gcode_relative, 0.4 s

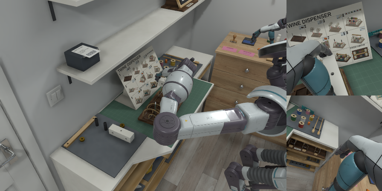R 433 -507 290, 0 0 -100, 100 0 0, 119, tips 21 -14 152, 30 130 154, 6 130 155. L 702 183 154, 14 -27 -95, -94 -34 -4, 119, tips 23 26 145, 31 -140 147, 7 -140 149. Base. Camera -72 1154 1034, 57 -53 -63, -69 -72 -1

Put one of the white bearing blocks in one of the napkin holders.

T2 G91 G1 X-0.1 Y0.1 Z-2.6
